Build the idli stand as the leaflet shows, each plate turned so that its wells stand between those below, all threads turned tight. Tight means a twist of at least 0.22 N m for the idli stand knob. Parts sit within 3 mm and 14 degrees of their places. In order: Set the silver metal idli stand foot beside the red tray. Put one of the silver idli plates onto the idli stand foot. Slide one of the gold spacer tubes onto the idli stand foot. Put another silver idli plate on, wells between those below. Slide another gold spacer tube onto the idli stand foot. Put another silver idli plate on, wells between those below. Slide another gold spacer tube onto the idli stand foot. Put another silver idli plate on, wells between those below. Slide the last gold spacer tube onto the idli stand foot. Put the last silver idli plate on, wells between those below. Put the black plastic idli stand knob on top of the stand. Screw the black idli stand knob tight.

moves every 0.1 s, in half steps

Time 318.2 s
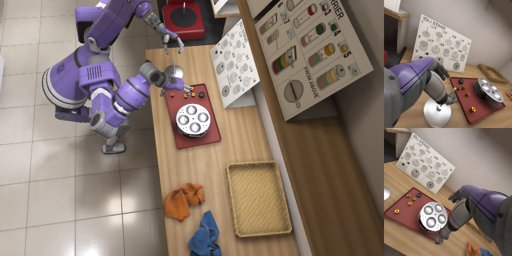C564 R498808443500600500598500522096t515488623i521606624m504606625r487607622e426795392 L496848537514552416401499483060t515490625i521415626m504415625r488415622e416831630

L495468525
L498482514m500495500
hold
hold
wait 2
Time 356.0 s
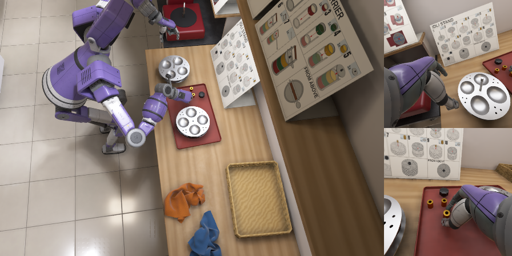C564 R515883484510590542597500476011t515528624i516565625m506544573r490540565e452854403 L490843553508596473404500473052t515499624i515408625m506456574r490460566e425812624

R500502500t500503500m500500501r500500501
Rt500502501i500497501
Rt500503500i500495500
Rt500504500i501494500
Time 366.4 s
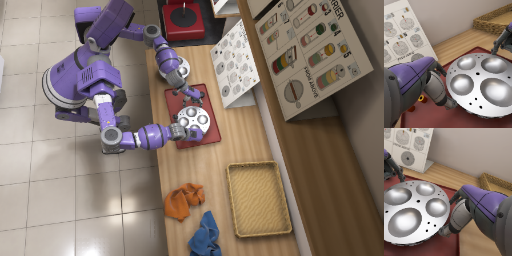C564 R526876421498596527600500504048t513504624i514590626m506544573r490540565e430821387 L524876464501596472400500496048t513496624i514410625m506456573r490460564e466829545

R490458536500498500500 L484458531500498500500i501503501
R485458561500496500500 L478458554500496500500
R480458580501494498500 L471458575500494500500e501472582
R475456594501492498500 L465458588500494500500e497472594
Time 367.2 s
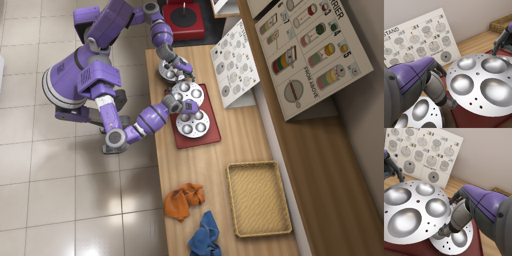C564 R517858453497596527599500512048t513504625i514590626m506544573r490540565e438830390 L512858496504596473401501488047t513496624i514411626m506456573r490460564e464819579

R476458597502492501500e568544537 L462458591499494502500e466478584
R473458600502492501500e578540547 L462458594499492502500e460480584
R473462600500492500500 L464462592500494503500e455480578
R474466601500492500500 L461466596502494501500
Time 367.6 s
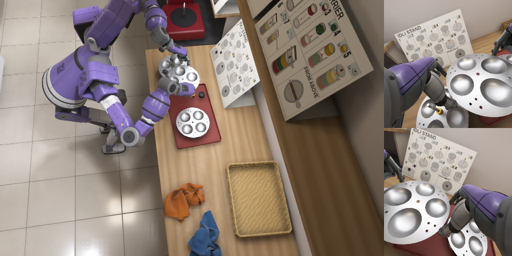C564 R512850473495596527599500517048t513504625i514590626m506544573r490540565e454838399 L505850516505596473402500482047t513496624i514411626m506456573r490460564e455815597

R475474604500492500500 L460474597502492501500
R472482607500492500500 L459482599502492501500
R473490603502492501500 L461490596500494500500
R473494597502492501500 L464496590499494502500e425506570
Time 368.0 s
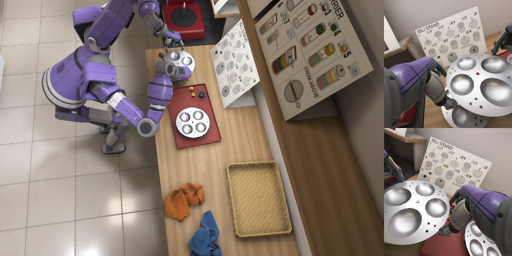C564 R506846495493596526597501522048t513504625i514590626m506544573r490540565e470841415 L496846537507596473403501477047t513496624i514411626m506456573r490460564e441816614

R477496580500492500500 L471498572e435502552
R485498555 L478498547502498501500
R492498528 L489498522
R497500510 L496500505
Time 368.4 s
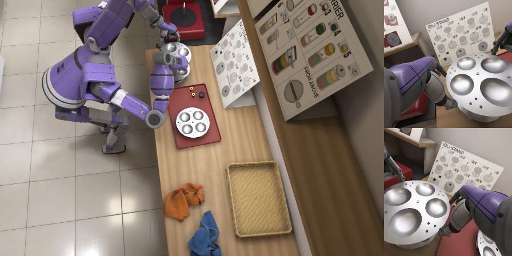C564 R503846507493596526597501526048t513504625i514590626m506544573r490540565e477841426 L492846549507596474403500474047t513496624i514411626m506456573r490460564e431816622

hold
hold
hold
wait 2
R500512503 L500510497
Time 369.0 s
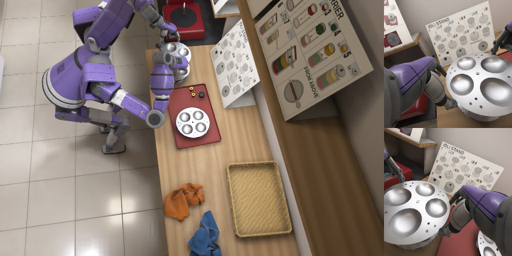C564 R503846507493596526597500526048t513504625i514590626m506544573r490540565e477841426 L492846549507596474403500474047t513496624i514411626m506456573r490460564e431816622

R500522503 L498522499
R499526502 L500524497
R499522502 L500520497
L500512497
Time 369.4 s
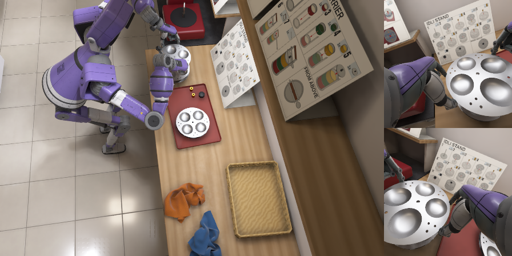C564 R503851507492596526597501526048t513504625i514590626m506544573r490540565e475844424 L492851549507596474403500474047t513496624i514411626m506456573r490460564e431819622

hold
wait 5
R499502502 L498502499
hold
R499504502 L498504499
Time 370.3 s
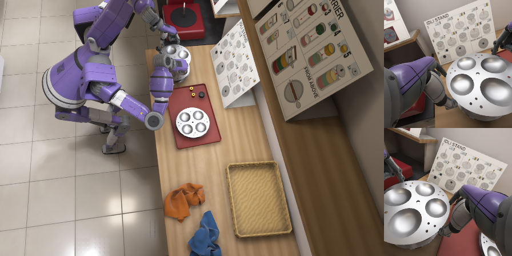C564 R503851507493596526597501526048t513504625i514590626m506544573r490540565e475844424 L492851549507596474403500474047t513496624i514411626m506456573r490460564e431819622

R500506503 L500506497
R500508503 L500508497
R499506502 L500506497
hold
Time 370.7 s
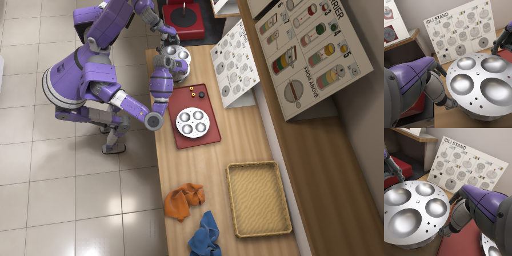C564 R503852507492596526597501526048t513504625i514590626m506544573r490540565e475845424 L492852549507596474403500474047t513496624i514411626m506456573r490460564e431820623

hold
R500500503
hold
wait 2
R499516502 L500516497
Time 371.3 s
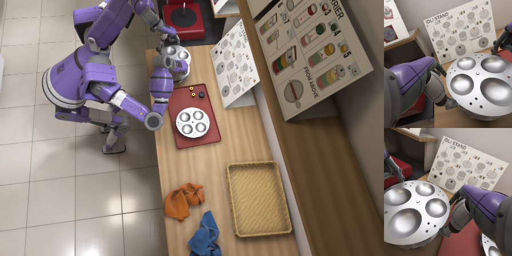C564 R503853507493596526597500526048t513504625i514590626m506544573r490540565e475845424 L492853549507596474403500474047t513496624i514411626m506456573r490460564e431820623

R499532502 L500534497
R499548502 L500548497
R499556502e482522485 L500556497e496522505
R499550502 L498550499
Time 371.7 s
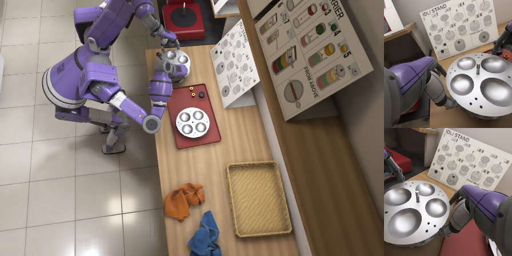C564 R503863507492596526597501526048t513504625i514590626m506544573r490540565e472850421 L492863549507596474403500474047t513496624i514411626m506456573r490460564e430824623

R500538503 L498538499
R500528503 L498528499
R500520500i501498500 L500520497t502497501i501503500
R500512497t502501500i501499500 L499512502t502498501i501502500
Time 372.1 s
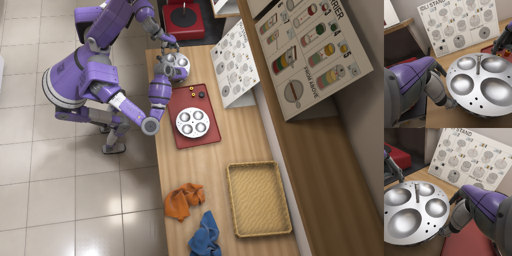C564 R503869507492596526597501526048t513504625i514590626m506544573r490540565e469852420 L492869549507596474403500474047t513496624i514411625m506456573r490460564e430828623

R502504491t502499500i501501500m500500501r500500501 L497504510t502501501i501499500m500500501r500500501
R504502483t501497500i500502500m500500502 L494502516t502503500i501497500m500500502r500500502
R506502481t501497500i500503500 L494500519i500496500
R503500487r500500501 L497500513
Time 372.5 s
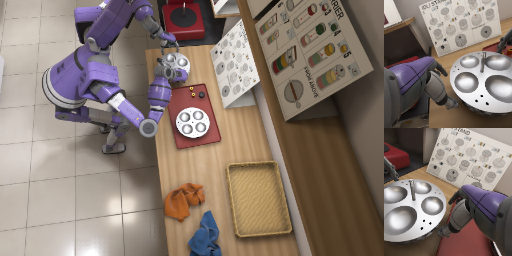C564 R504869504493596526597500526051t515502625i515592626m506544574r490540565e467852417 L491869553507596474403500474051t515498624i515408625m506456574r490460566e426828625

Lt500501500
hold
L500500500500498500500
hold
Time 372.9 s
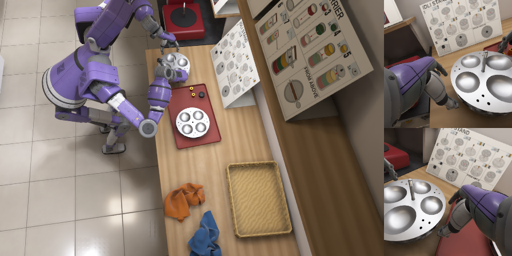C564 R504869504492596526597501526051t515501625i515592626m506544575r490540566e467852416 L491869553507596474404500474052t515499624i515408625m506456574r490460566e426828626

hold
R504482493501502498500 L499484502
R507466485503506500500t500502500i500499500 L498466506
R512472479504516501500t500507500i500493500 L498448506
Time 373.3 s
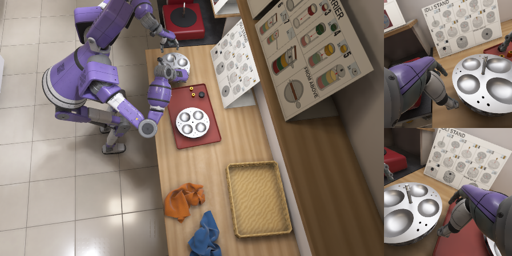C564 R505865502494596528597500522050t515502625i515592626m506544575r490540566e467850416 L490864554507596474404500474052t515499624i515408625m506456574r490460566e425827626

R519490477504526501500t500511500i500489500 L499434504e500466500
R523504473504532501500t500511500i500490500 L500424500e505456494
R525512471507534501500t500510500i500490500 L501418496e507456495
R525516471506534500500t500510500i500489500 L500436494500498500500
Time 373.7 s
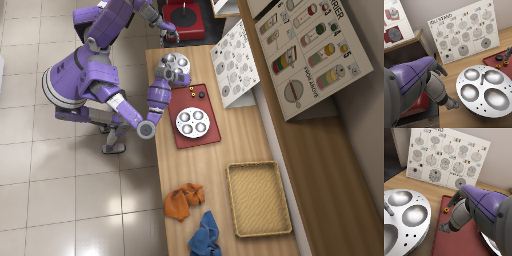C564 R510866496500594533600501498031t515515625i515578626m506544575r490540566e465850414 L490848554508596474404500473052t515499624i515408625m506456574r490460566e426818625

R525518471506536500500t500508500i500495500 L500454497
R523514473507538498500t500502500i500495500 L500476500
R523516473507538498500t500503500e493504496 L500492500
R523516473507536498500t500500499i500496499m500500499r500500499
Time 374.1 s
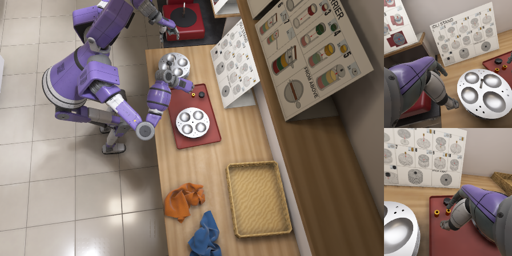C564 R516869490511593536596500471022t515521625i515572626m506544575r490540566e464852413 L490843553508596474404500473052t515499624i515408625m506456574r490460566e427815624

R525516471505536497500t500502500i500499500m499500500r499500500
R523516473505536497500r500500501
R521516476505534497500r500500501
R518512479504528498500
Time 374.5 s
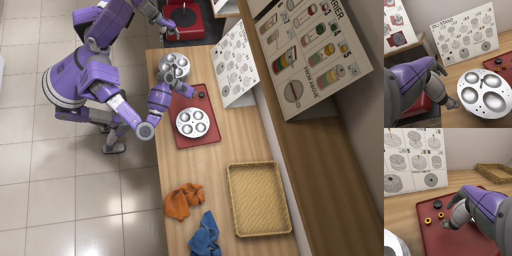C564 R521873484522591536585501447020t515522625i515572626m506544574r490540567e463855414 L490843553508596474404500473052t515499624i515408625m506456574r490460566e427815624

R513508485503520497500m501500500
R506504492
hold
hold
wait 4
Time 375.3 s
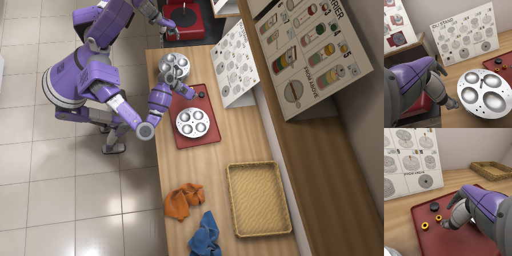C564 R523873482525590535581500442020t515522625i515572626m507544574r490540567e463856414 L490843553508596474404500473052t515499624i515408625m506456574r490460566e427815624

R505514507500502500500t500503499i500496499r500500499
R510528513t500505499i500494499m500500498r500500497
R510536516t500502500i500497500m499500500r500500499
R508532515t500503500i500497500m500500498r500500499
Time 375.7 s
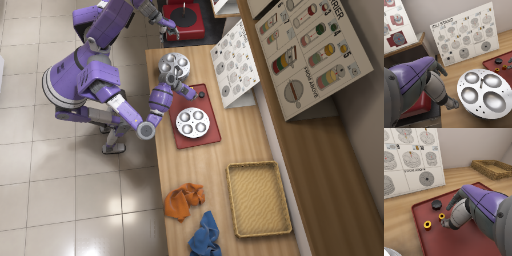C564 R524878485525590535581500441015t515526624i515567625m506544573r490540565e463859416 L490843553508596474404500473052t515499624i515408625m506456574r490460566e427815624

R507528514t500499500i500501500m500500501r500500502
R507524511t500501500i500498500m500500501r500500501e502506504
R505514504t500504500i500496500
R502506501t500504500
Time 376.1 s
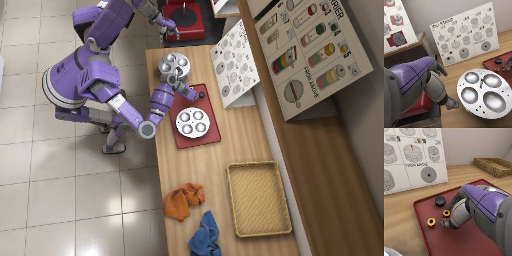C564 R526883487526590535581500441013t515527624i515566625m506543574r490540566e464860418 L490844553508596474404500473052t515499624i515408625m506456574r490460566e427815624

Rt500504500i500495500
Rt499503500i500495500
Rt499503500i500495500
Rt499503500
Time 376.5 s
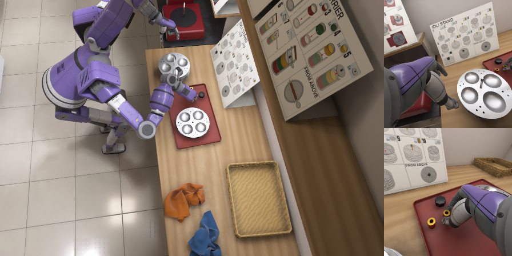C564 R526883487526590535581500441006t515531624i515561626m506544574r490540566e464860418 L490843553508596474404500473052t515499624i515408625m506456574r490460566e427815624

Rt500502499i500496499
Rt501503499i501496498m500500497r500500498
Rt501505499i501494498r500500497
Rt501506499m500500497r500500497
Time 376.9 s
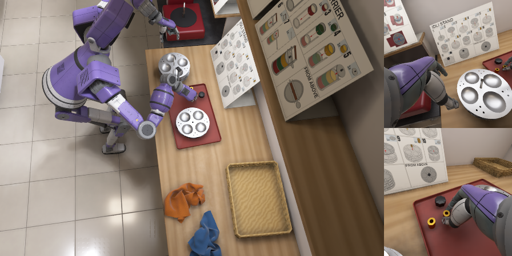C564 R526883487526590535581500441006t515531624i516559625m506544572r490540564e464860418 L490843553508596474404500473052t515499624i515408625m506456574r490460566e427815624

R500498500m500500497r500500497
R499480504500498500500t500505499m500500497r500501498
R495460509500494500500
R483448523500484500500
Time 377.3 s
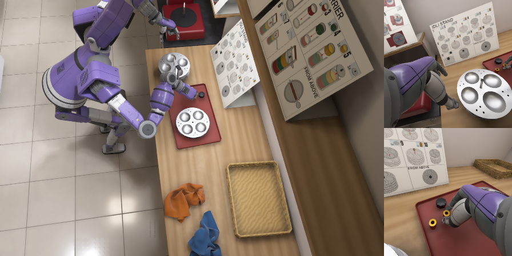C564 R525879488525590536582500443006t515531624i516559625m506544569r490541561e465859418 L490843553508596474404500473052t515499624i515408625m506456574r490460566e427815624

R473446538500474500500
R469446549500468500500
R465446554499466502500
R464446556500464500500e524476518
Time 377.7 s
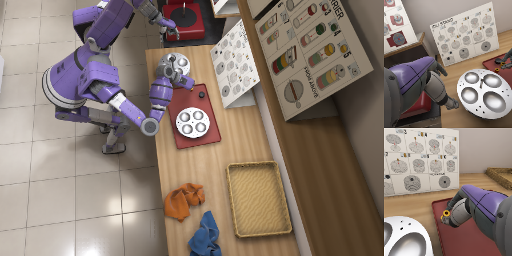C564 R518867498516590540593500462006t515531624i516559625m506544569r490541561e469856422 L490843553508596474404500473052t515499624i515408625m506456574r490460566e427815624

R461444559502462501500
R462446557502462501500
R461446559500462500500
R462448557500462500500
